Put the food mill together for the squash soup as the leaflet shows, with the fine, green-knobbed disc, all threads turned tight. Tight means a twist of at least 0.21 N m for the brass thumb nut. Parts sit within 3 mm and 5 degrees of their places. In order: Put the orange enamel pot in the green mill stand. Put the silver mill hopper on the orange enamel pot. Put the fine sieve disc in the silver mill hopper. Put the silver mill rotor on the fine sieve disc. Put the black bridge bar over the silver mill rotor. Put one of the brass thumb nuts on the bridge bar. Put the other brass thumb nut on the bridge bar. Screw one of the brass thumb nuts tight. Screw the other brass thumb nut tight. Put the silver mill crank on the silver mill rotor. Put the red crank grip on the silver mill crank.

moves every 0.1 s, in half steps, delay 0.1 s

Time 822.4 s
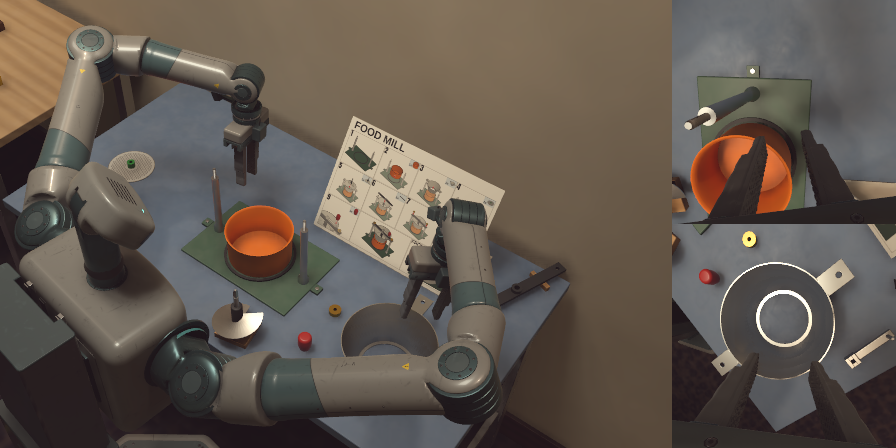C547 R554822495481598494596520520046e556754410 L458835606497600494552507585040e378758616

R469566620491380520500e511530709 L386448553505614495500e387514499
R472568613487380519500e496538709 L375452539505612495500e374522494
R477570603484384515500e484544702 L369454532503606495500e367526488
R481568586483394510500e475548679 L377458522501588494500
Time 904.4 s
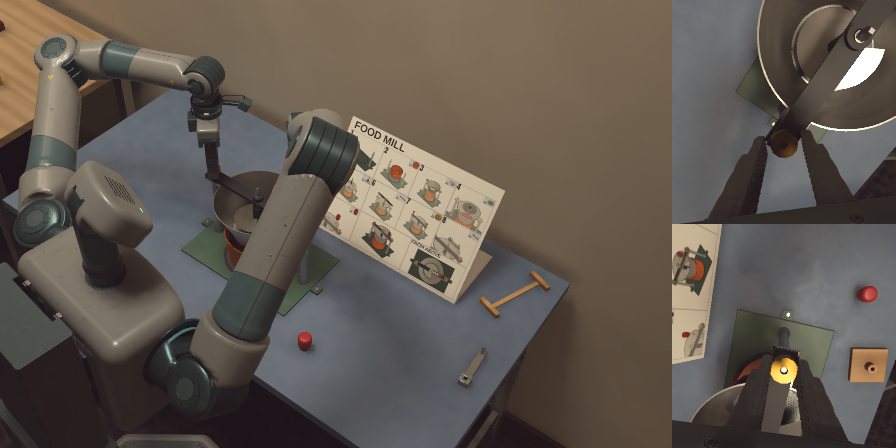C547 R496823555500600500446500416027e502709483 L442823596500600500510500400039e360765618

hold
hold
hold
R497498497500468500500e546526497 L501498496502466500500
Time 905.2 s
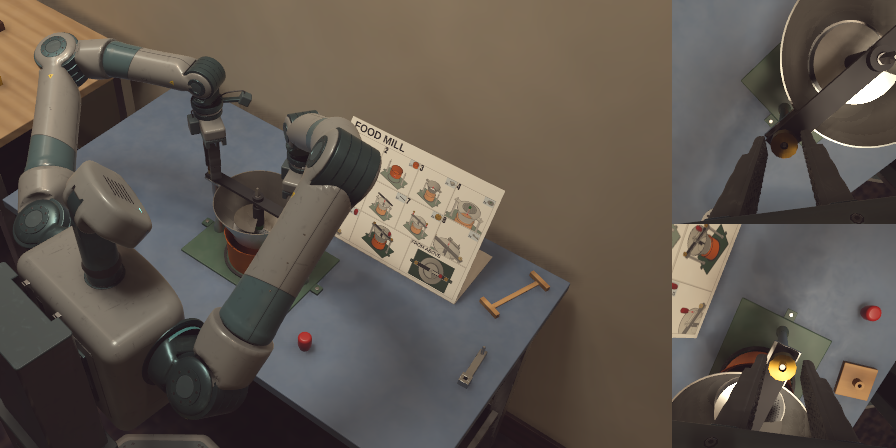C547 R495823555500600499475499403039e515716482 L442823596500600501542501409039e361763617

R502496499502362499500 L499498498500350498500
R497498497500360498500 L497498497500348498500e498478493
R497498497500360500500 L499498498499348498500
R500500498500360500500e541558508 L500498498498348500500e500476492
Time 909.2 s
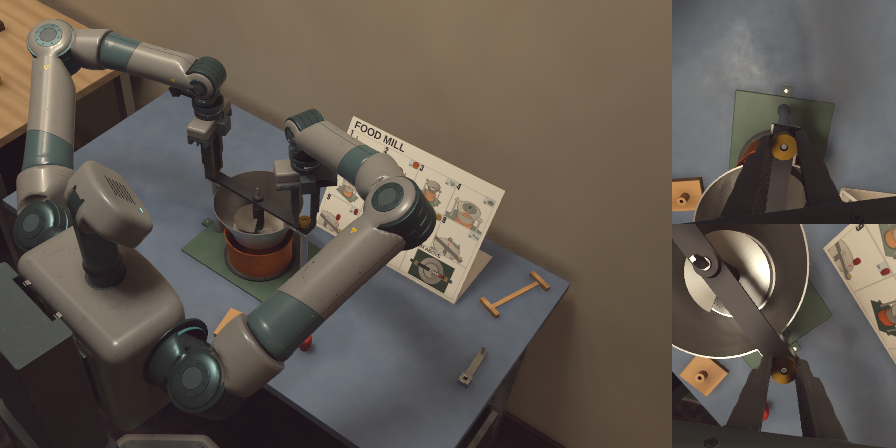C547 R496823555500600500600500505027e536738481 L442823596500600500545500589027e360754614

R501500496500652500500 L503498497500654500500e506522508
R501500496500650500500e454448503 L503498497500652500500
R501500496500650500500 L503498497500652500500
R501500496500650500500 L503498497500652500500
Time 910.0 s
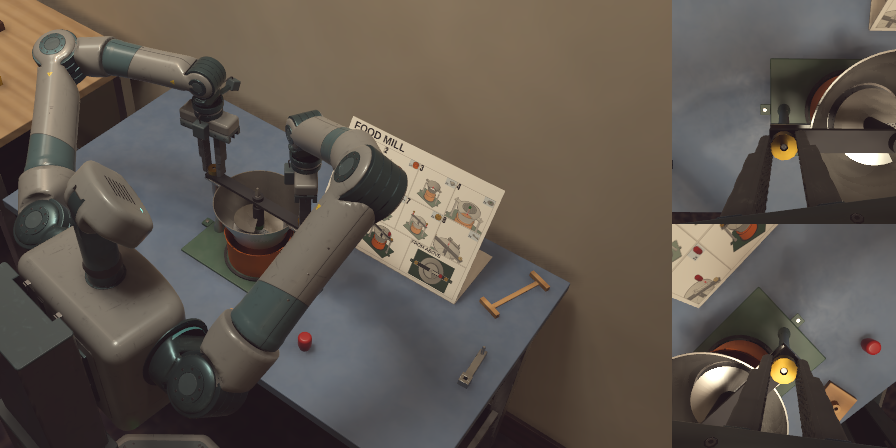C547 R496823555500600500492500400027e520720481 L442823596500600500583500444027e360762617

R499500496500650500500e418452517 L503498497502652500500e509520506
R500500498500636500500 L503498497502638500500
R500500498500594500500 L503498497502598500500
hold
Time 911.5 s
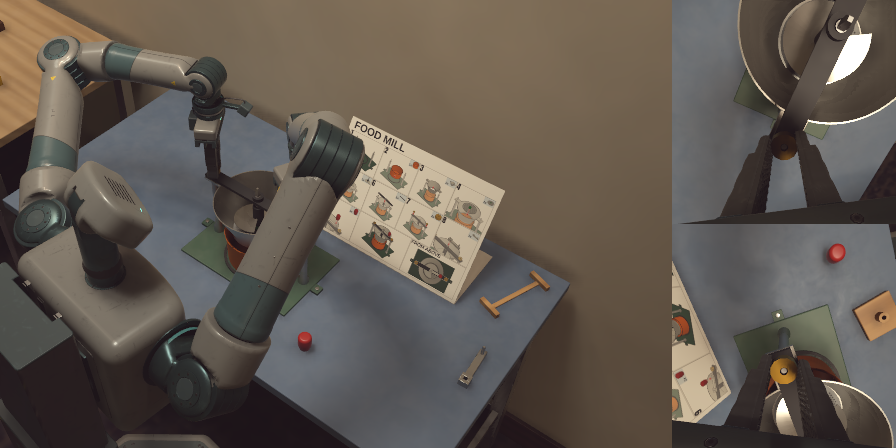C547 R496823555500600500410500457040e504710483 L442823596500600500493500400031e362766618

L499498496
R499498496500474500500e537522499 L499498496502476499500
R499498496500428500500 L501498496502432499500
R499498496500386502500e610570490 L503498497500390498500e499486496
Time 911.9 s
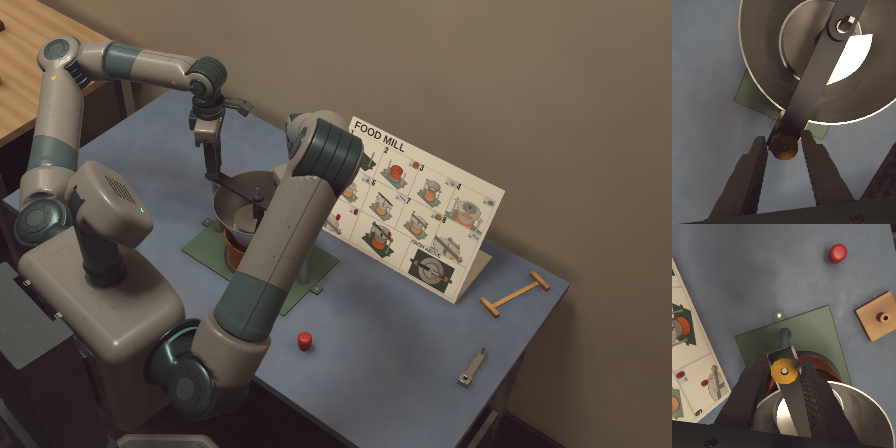C547 R496823555501600500411501455039e504710483 L442823596500600500495500400039e362766618

R503498497500362500500 L503498497500364500500
R502498499500354500500 L501498496498354500500
R502498499500352500500 L499498496500350500500e497480495
R499498498500350500500 L499498498500348498500
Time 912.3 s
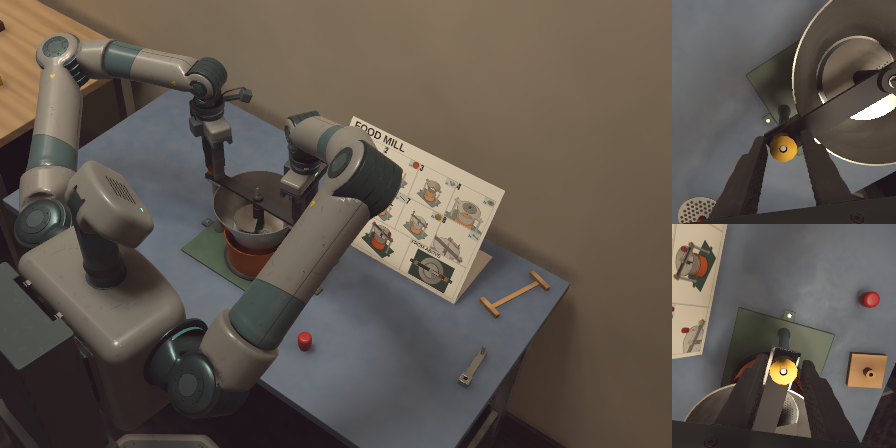C547 R496823555500600500460500408039e520720481 L443823596500600501558500419039e361764618

R499498498500350500500e555564503 L499498498500348498500
R501498496500350500500 L501498496500350498500e499478494
R501498496500350500500 L501498496498350500500
R500498498500350500500e537556507 L499496496498350500500
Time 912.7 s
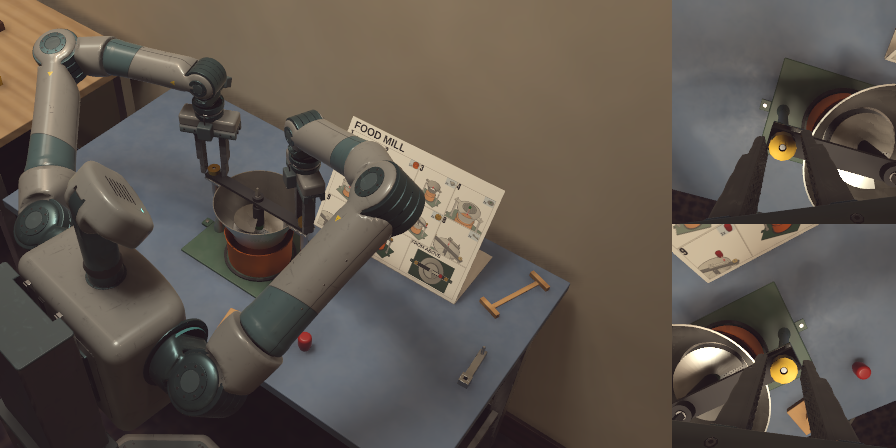C547 R496823555500600500542500409039e530730481 L443823596500600501599500490039e360760617

R500500498500350500500 L499498498498348500500e500476492
R500500498500350498500 L499498498500348498500
R499500498500350498500 L499498498500350498500
R499498496500350498500e524552510 L501496496500350498500e502478492
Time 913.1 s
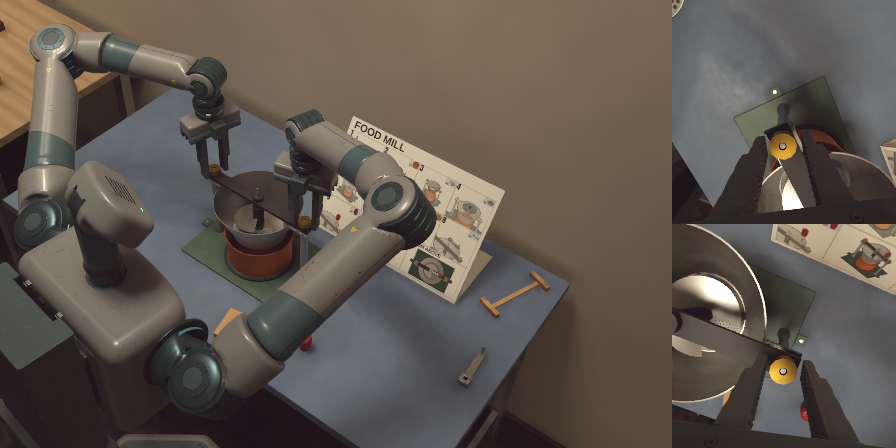C547 R496823555500600500596500471039e536739481 L442823596500600500573500568039e360756615

R501498496500350500500 L501498496500350500500
R501498496498350500500e518546511 L500496498500350500500e504472491
R501500496500350500500 L500498498500350500500
R499500498500350498500e514542512 L500498498500350498500e501472488
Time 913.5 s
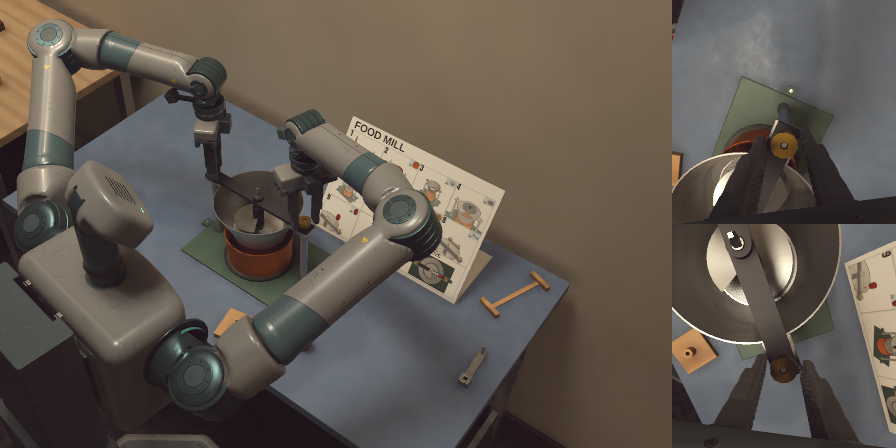C547 R496823555500600500585500552039e540747482 L443823596500600500498500600039e360753614

R499500498500350498500 L499498498500348498500
R499498498500348498500e510538511 L499496496500348498500
R500498498500348500500 L499496496500348500500
R500498498500352500500 L501498496500352500500e507468487
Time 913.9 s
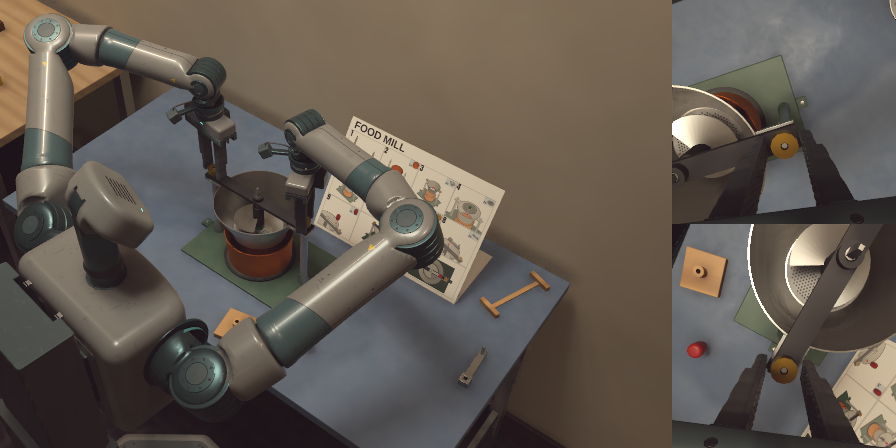C547 R496823555500600500518500598039e543754484 L442823596501600500424500565039e359748612

R501500496500356500500e507526506 L500498498500356500500
R501498496500358500500 L500498498500358500500
R499498496500356500500e503520505 L499498498500356500500e506468485
R499498498500372500500 L499498496500372500500
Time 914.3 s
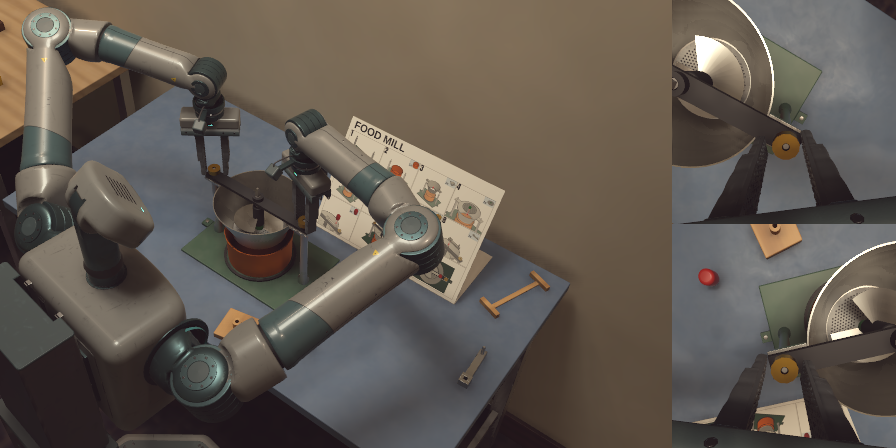C547 R496823555500600500440500580039e544758485 L443823596500600500401500488039e360743610

R500498498500412498500 L500498498500412500500
R500498498500454500461 L500498498500454500461
R499498498500484500500
hold
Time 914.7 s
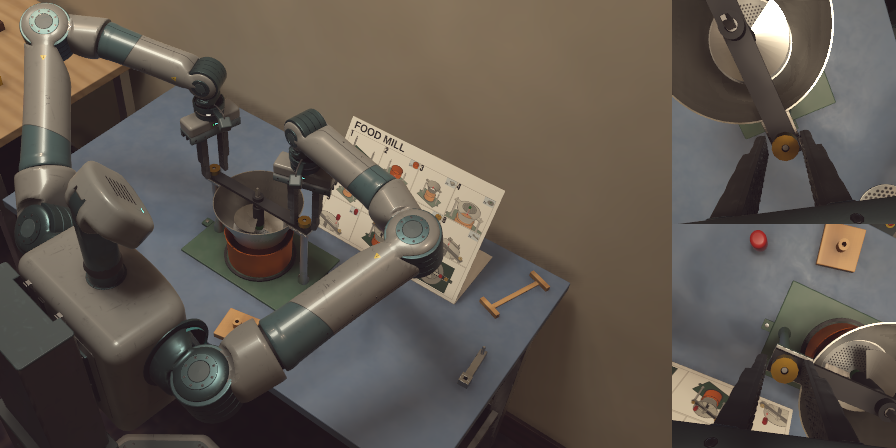C547 R496823555500600500406500534039e545761485 L442823595500600500423500436028e360739608

R501500496
R501500496500518500500 L502498499502520499500
R501500496500560500500 L502498499502562499500
R501500496500604500500e495478495 L502498499502606500500e501524513
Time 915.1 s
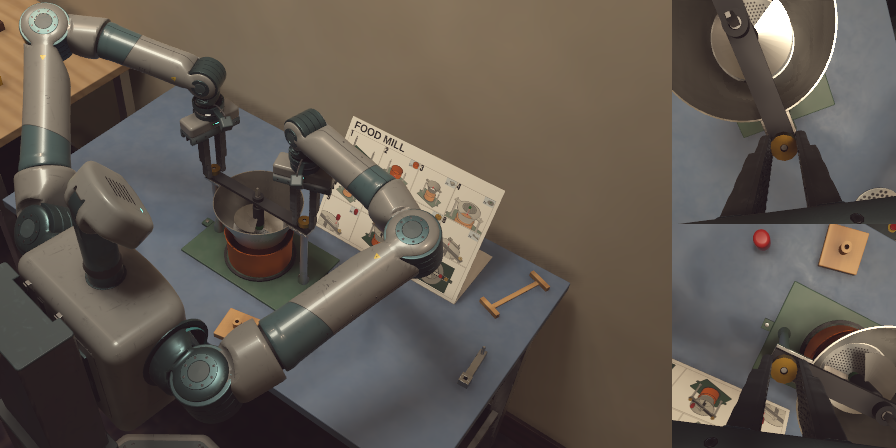C547 R496823555500600500406500534027e545761486 L442823596500600500423500436027e360739608

R501500496500634500500 L502498499500636500500
R501500496502646500500e491464494 L502498499500650500500e502532517
R501500496502650500500 L502498499500654500500
R501500496502650500500e487460495 L502498499500654500500
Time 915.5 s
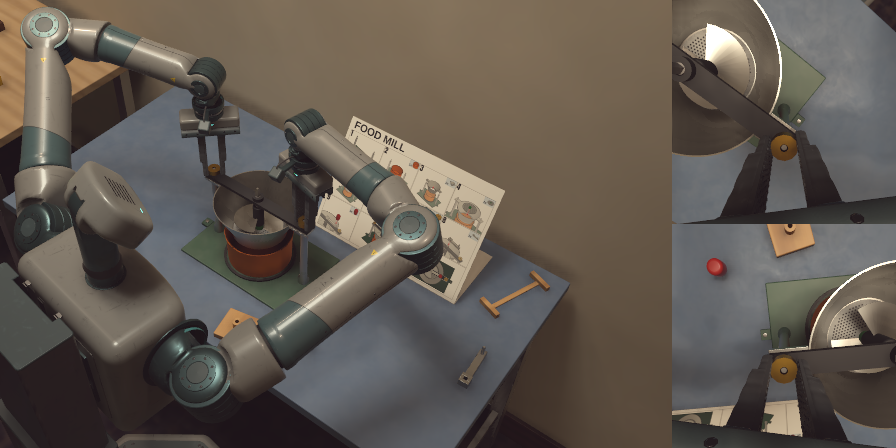C547 R496823555500600500445500584027e544757484 L442823595500600500400500495027e360744610

R500500498500650500500 L502498499500654500500e505530514
R500500498500650500500 L502498499500654500500
R500500498500650500500 L504498499500654500500
R500500498502650500500e483460496 L504498499500654500500e505530514
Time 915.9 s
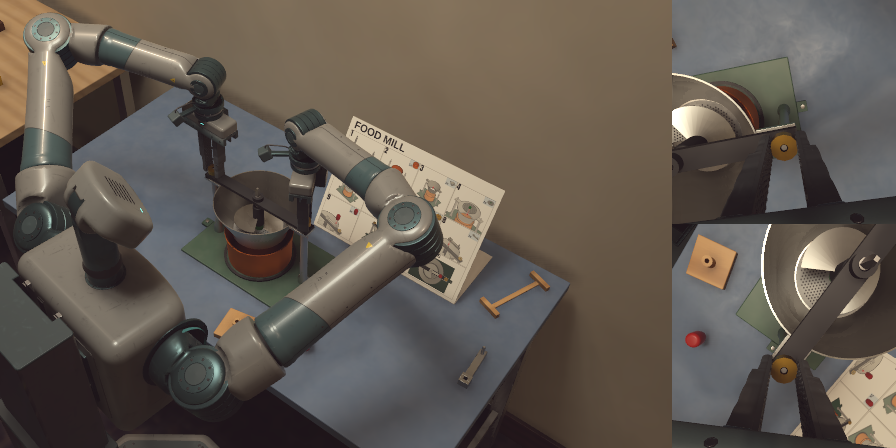C547 R496823555500600500526500597027e542751483 L442823596500600500430500571027e359748612

R500500498500650500500 L505498497500654498500
R500500498502650500500e476452496 L505498497500654498500e504526509
R500500498500650500500 L505498497500654498500
R500500498502650500500e472452497 L505498497500654500500
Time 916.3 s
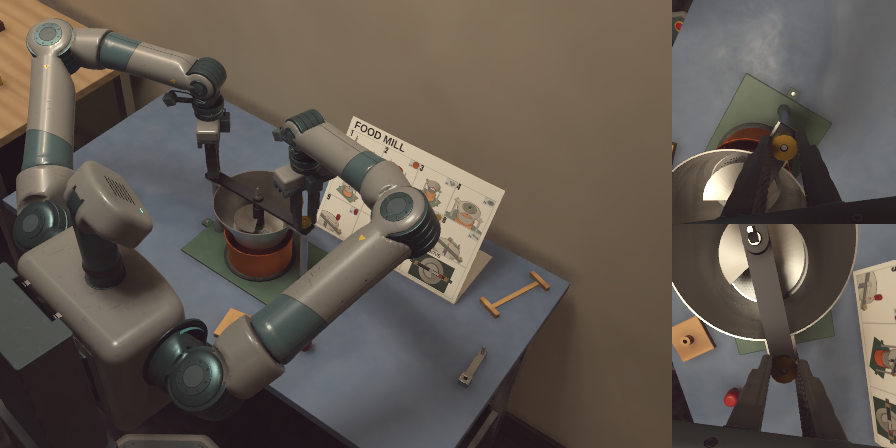C547 R496823555500600500589500545027e539744482 L442823596499600500507500600027e360753614

R500500498500650500500 L505498497500654500500
R500500498502650500500e466450498 L505498495500654500500e506524510
R500500498500650500500 L505498495500652500500
R500500498500650500500e458448502 L503498495500654500500e506520508
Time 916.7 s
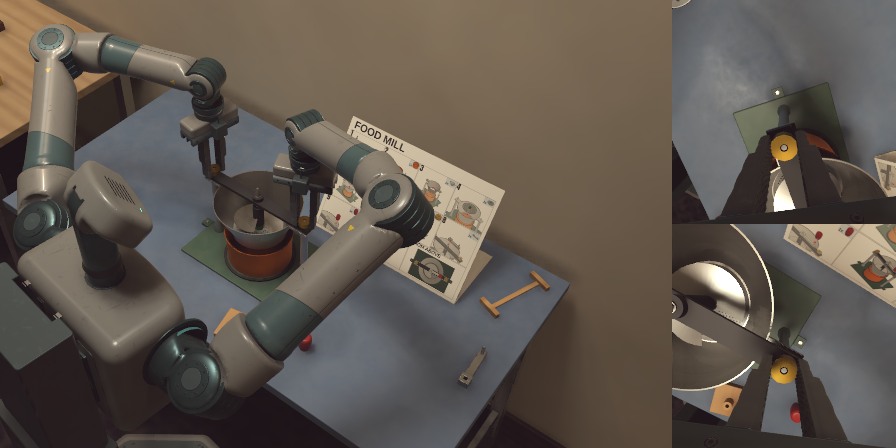C547 R496823555500600500593500463027e534736481 L442823596500600501580500561027e360757616

R500500498500650500500 L503498495500654500500
R501500496500650498500e450446504 L503498495500654500500
R501500496500650498500e445446505 L503498495500654502500e509522506
R501500496500650498500 L503498495500654502500
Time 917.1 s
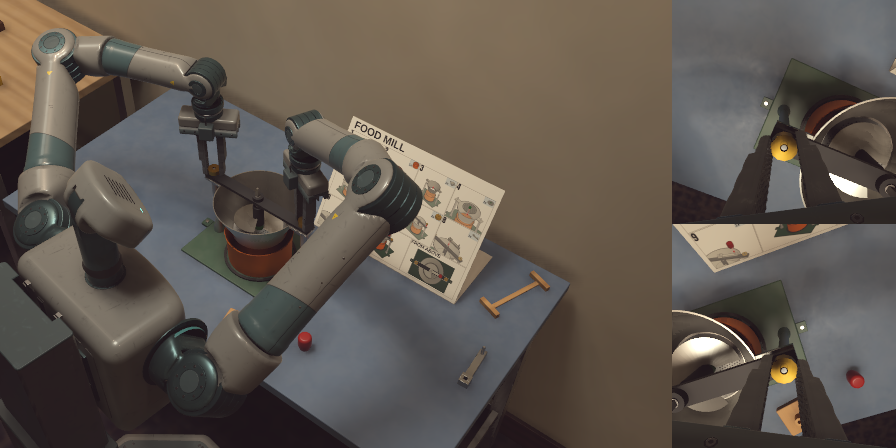C547 R496823555500600500535500406027e527727481 L442823596500600501598500481027e360761617

R501500496500650500500e434446509 L503498495500654502500
R501500496500650500500 L501498494500654500500e509518504
R501500496500650500500 L501498496502654500500
R501500496500632498500 L501498496502636500500
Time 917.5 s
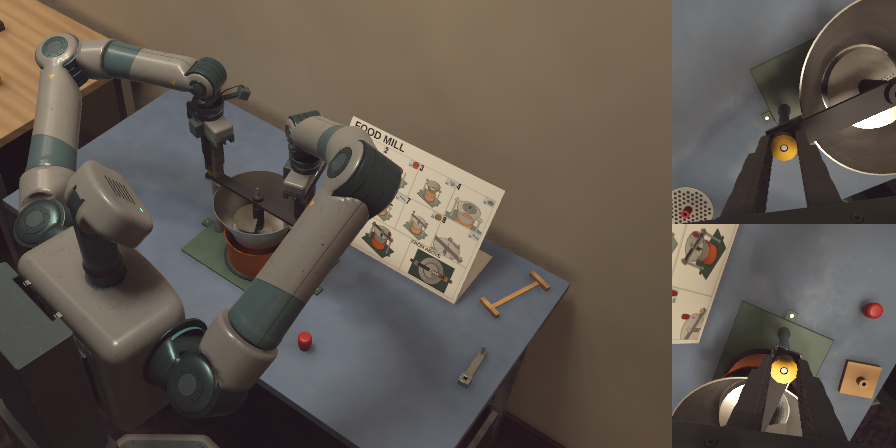C547 R496823555500600500453500412027e517718481 L442823596500600500550500414027e361764618

R501500496500590498500 L501498496500592500500
L501498496500548500500
hold
hold
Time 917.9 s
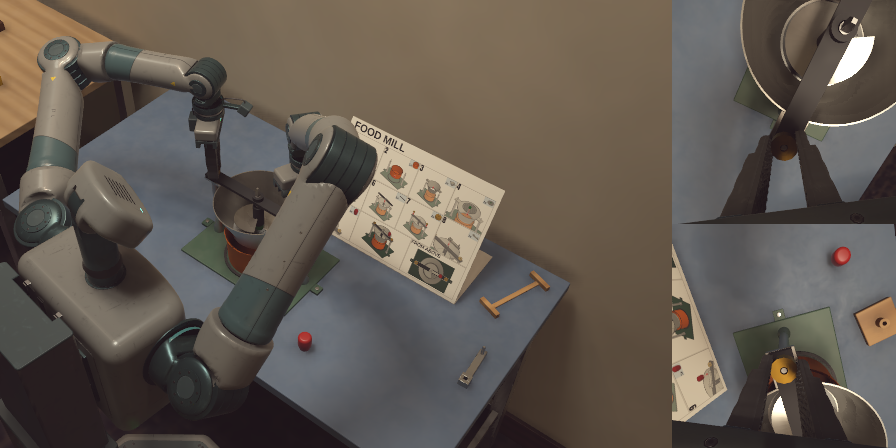C547 R496823555500600500412500453027e509712482 L442823596500600500493500400027e362767618

hold
R501500496500500498512 L501498496500502500512
hold
hold
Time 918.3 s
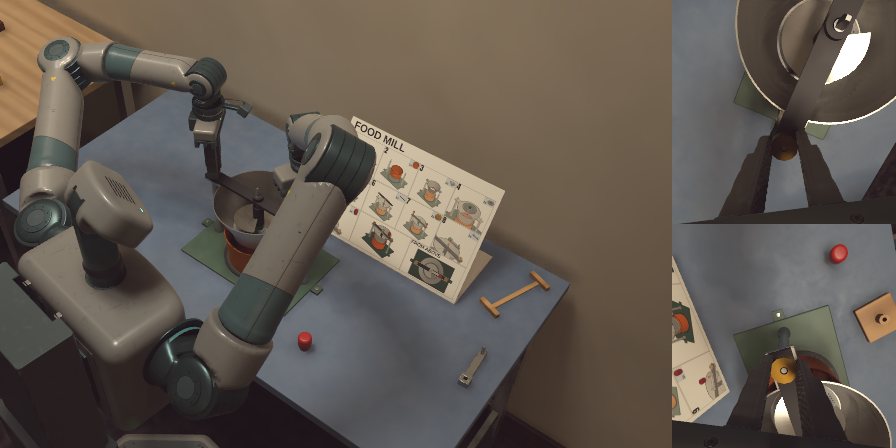C547 R496823555500600500411500455037e509712482 L442823596500600500491500400040e362767618

hold
R499498498500496500500 L500498498502496500500
R499498498500460500500e522516503 L500498498502462500500
R499498498500416500500 L500498498500416500500
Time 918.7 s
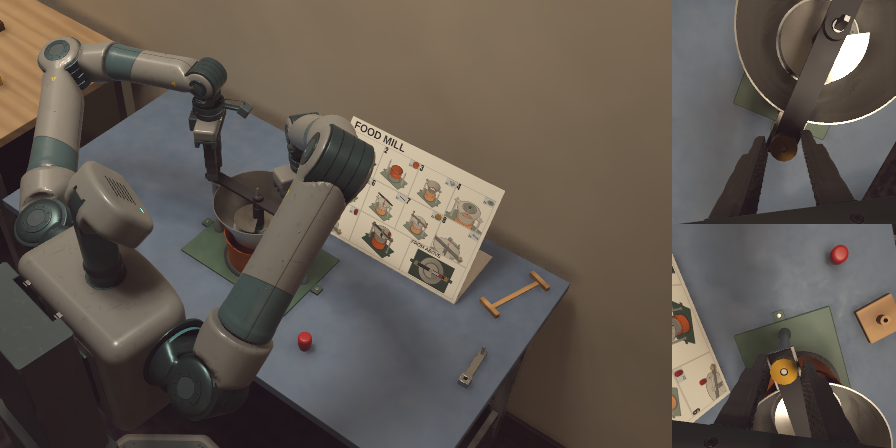C547 R496823555500600500411501454039e508712482 L443823596500600500491500400039e362767618

R501498496500376500500e588564495 L501498496500376498500e497482495
R501498496500358500500 L501498496500358498500
R503498497500352500500 L499496498500352500500e496474493
R502498499500350500500 L500496498500350500500
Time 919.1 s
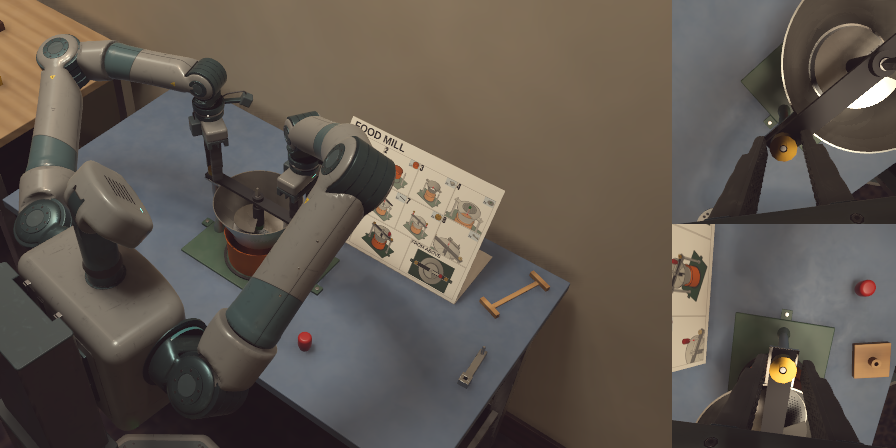C547 R496823555500600500449500414039e519719481 L443824596500600501545501411039e361764618

R500498498500350500500e557562504 L499496498500350500500
R500498498500350500500 L499498498500350498500
R500500498500350500500 L499498496500350498500e499480494
R501500496500350498500 L499498496499348498500
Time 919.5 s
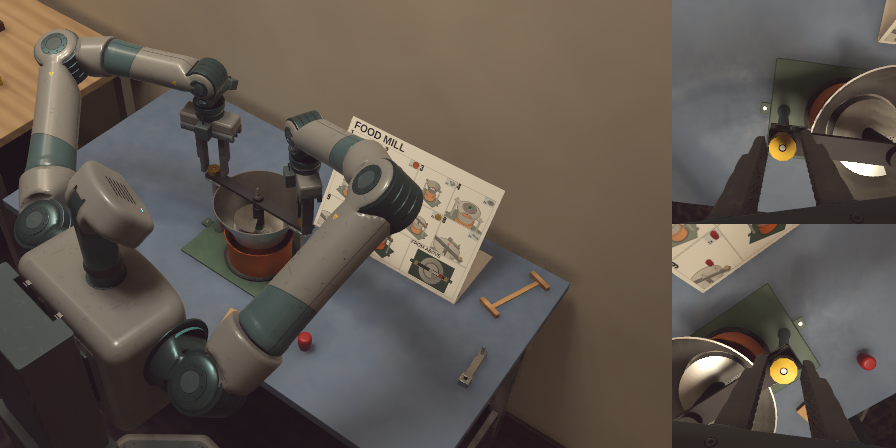C547 R496823555500600500530500405039e529729481 L443823596500600501596500474039e361761617

R501500496500350498500e535556509 L501498496499348498500
R501498496500350498500 L500498498500348498500
R499498498498350500500e526550511 L500498498500350500500e502476492
R499498498498350500500 L499498498500350500500
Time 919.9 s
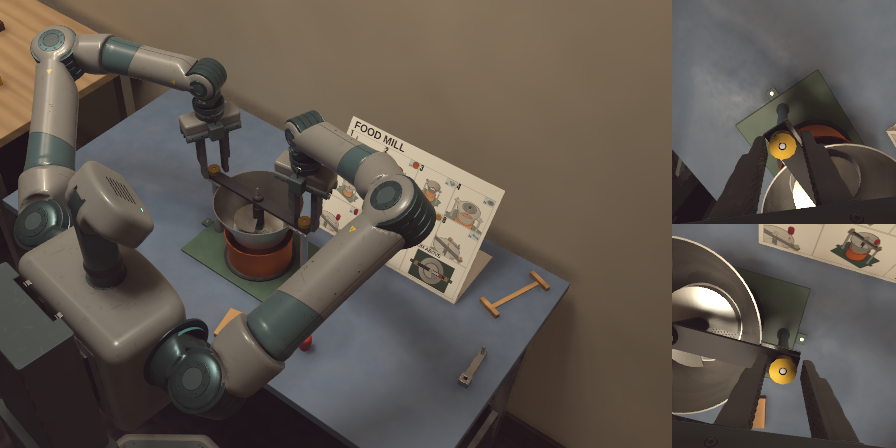C547 R496823555500600501591500459039e536738481 L443823596500600500583499555039e360758616

R500498498498350500500e522548510 L501498496500350500500e500472490
R500500498500350500500 L499498496500350498500
R500498498500350500500e518546509 L501496496500350498500
R499500496500350500500 L499498498500350498500
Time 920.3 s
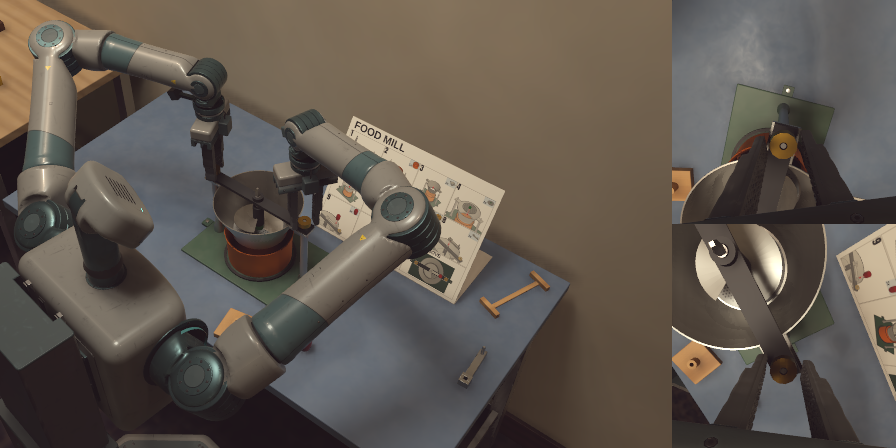C547 R496823555500600500591500541039e540746482 L443824596500600500514500599039e360753614

R499498496500350498500e515542508 L499498498500348500500e502472490
R499500496500350498500 L500498498500348500500
R500498498500350500500e512540509 L500496498500348500500e505468487
R500500498500350500500 L501496496500350498500
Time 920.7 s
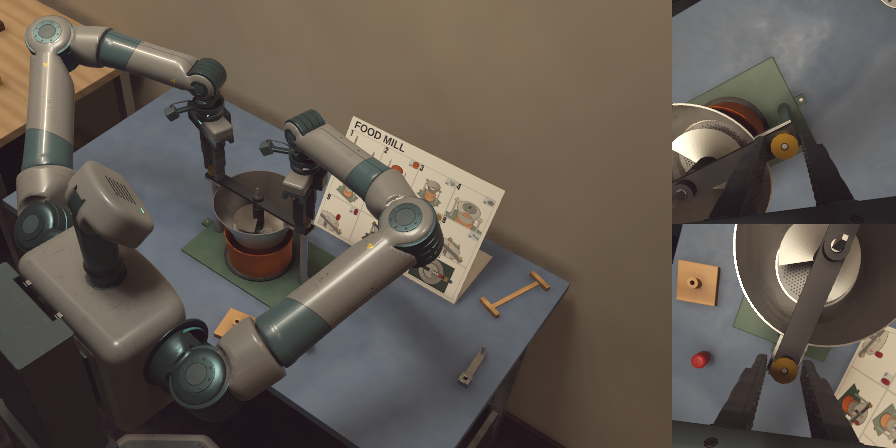C547 R496823555500600500530500595039e542753484 L442824596500600500435500576039e359749612

R500498498500352500500e508532508 L501498496500354498500e503468486
R499500498500356500500e505522505 L499498496500358498500
R499498496500358500500 L499498498500358500500
R499498496500356500500e504526507 L499496498500356500500
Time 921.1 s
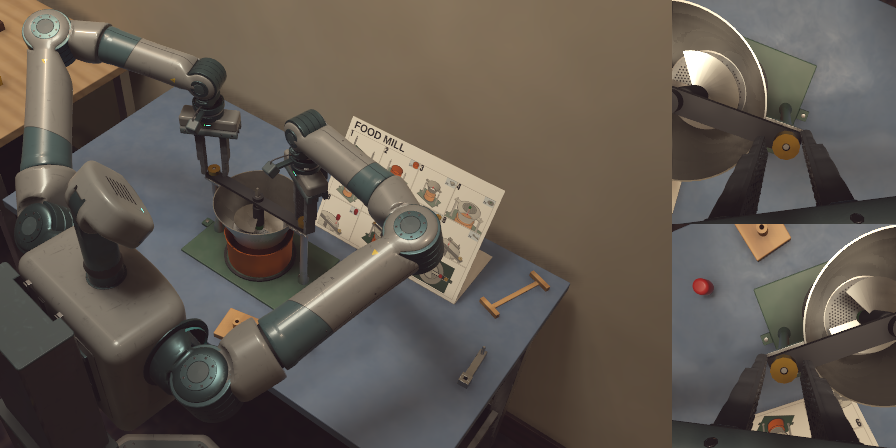C547 R496823555500600500449500586039e544758485 L443824596501600500400501504039e359744610

R500498498500382500500 L500498498500382500500
R502498499500426500461 L500498498500426500461
R500498498500466500500 L500498498500466500500
hold
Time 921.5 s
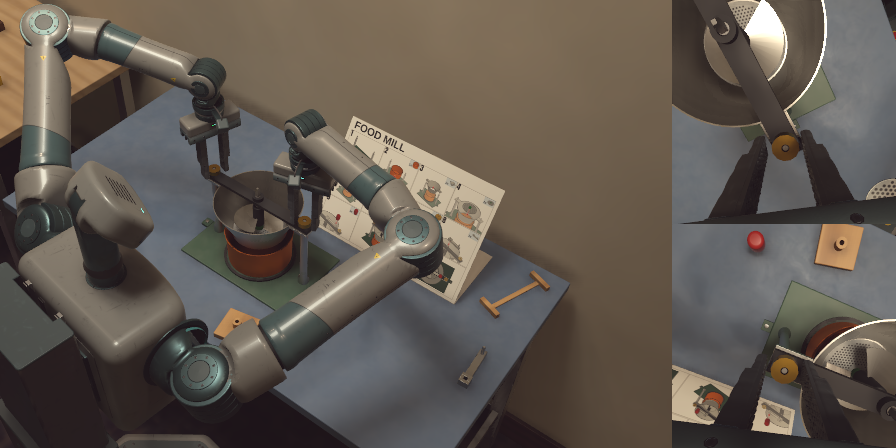C547 R496823555500600500406500535039e545761486 L443824596500600500420501440039e360740608

hold
hold
L499498496
hold
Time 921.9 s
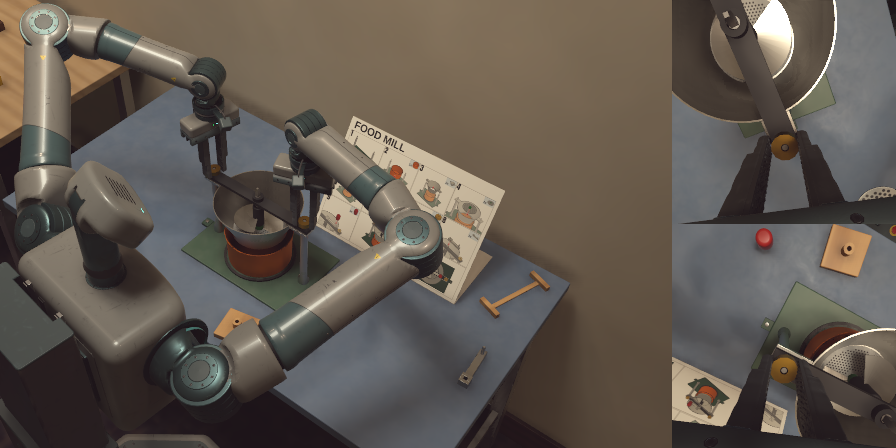C547 R496823555500600500405500530027e545762486 L442823596500600500423500436028e360740608

hold
hold
R501498496500530500500 L502498499500530500500
R501498496500574500500e497484497 L502498499502576500500e504516509
R501498496500616500500 L502498499502616500500
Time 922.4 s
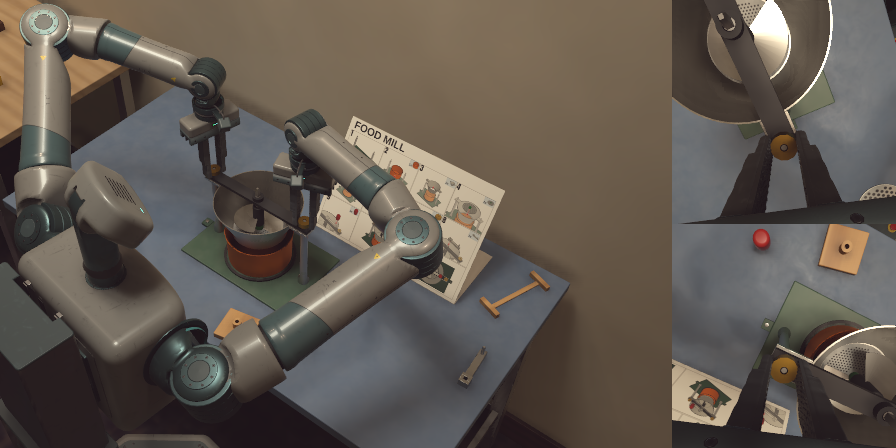C547 R496823555500600500407500537027e545762486 L442823596500600500419500442027e360740608

R499498496500638500500e491466494 L502498499502640500500e503528515
R499498496500646500500 L502498499500648500500
R499498496502648500500e489462493 L502498499500652500500
R499498496502648500500 L502498499500652500500
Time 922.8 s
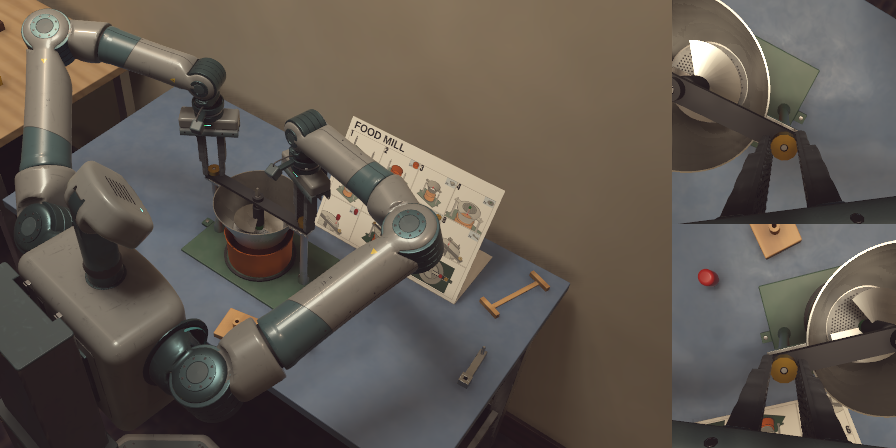C547 R496823555500600500458500591027e544757484 L442823596500600500401500513027e359745610

R499498496502648500500e487460495 L502498499500652500500e505528514
R499498498500648500500 L503498497500652500500
R499498498500648500500e483458496 L505498497500652500500
R499498498500650500500 L505498497500654500500
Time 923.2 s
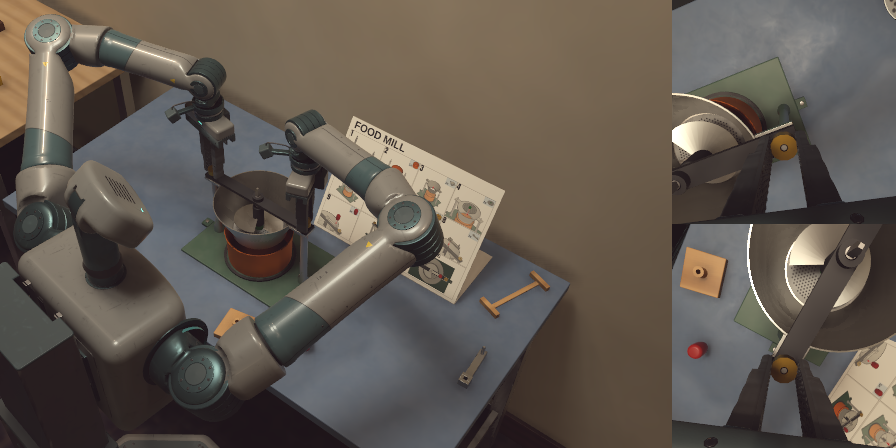C547 R496823555500600500538500592027e542751483 L442824596500600500444500583027e359749613

R499498498500650500500e478456497 L505498497500654500500e506526510
R500498498500650500500 L505498497500654498500
R500500498500648500500e474454498 L505498497500652498500
R500500498500648500500 L505498497500652500500
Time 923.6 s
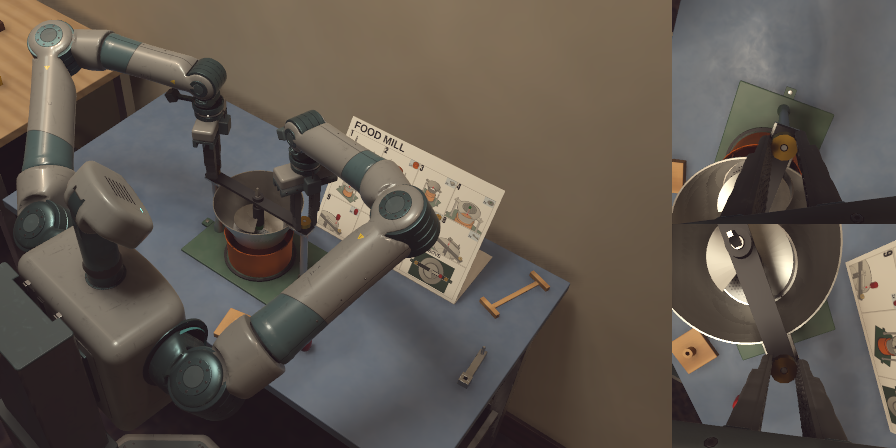C547 R496823555500600500594500533027e539744482 L442824596500600501525500597027e360754614

R500500498500648500500e469452499 L505498497500652500500e506524510
R500500498500650500500 L505498497500652500500
R500500498500650500500e463448501 L503498495500652500500e505520505
R500500498500648500500 L503498495500652500500
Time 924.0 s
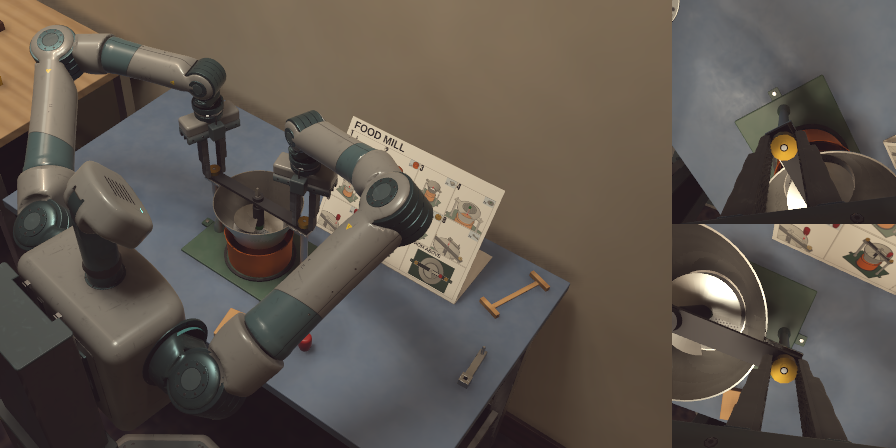C547 R496823555500600500588500453027e534736481 L442824596500600501589500546027e360758616

R500500498500648498500 L503498495500654500500
R500500498500648498500e450448504 L503498495500654502500e509522506
R502500499500650498500 L503498495500654502500
R503500497500650500500e438444508 L503498497501652502500
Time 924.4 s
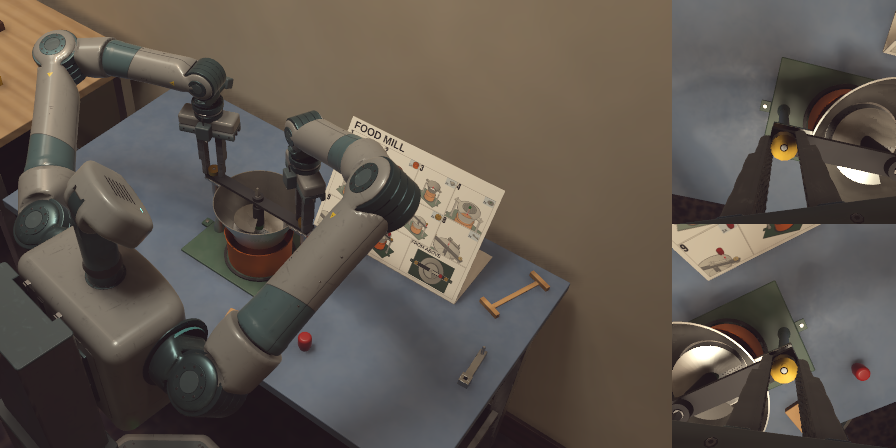C547 R496823555500600500524500403027e528727481 L442824596500600500593500464027e360762617

R503500497500650500500 L503498497502652500500
R501500496500648500500 L503498497502652500500e507518506
R501500496500648498500 L503498497502652500500
R501500496500620498500 L501498496502622500500
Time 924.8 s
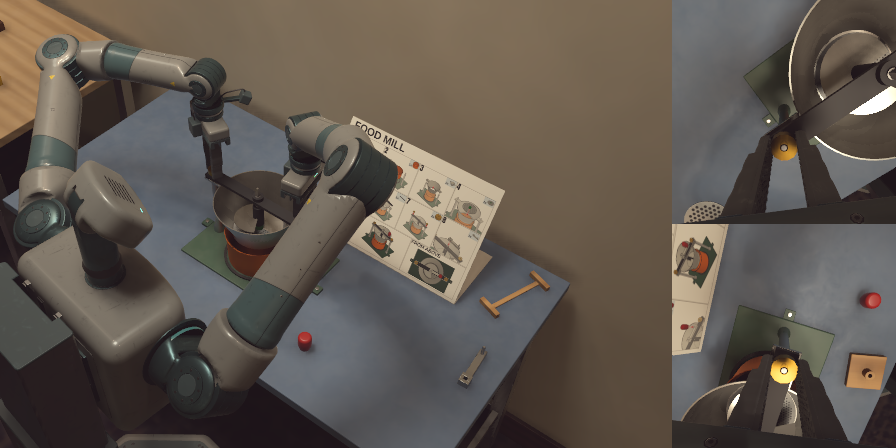C547 R496824555499600500444500417027e518718481 L442824596500600500535500406027e361765618

R501498496500574498500 L501498496502578500500
hold
R501498496500510498500
hold
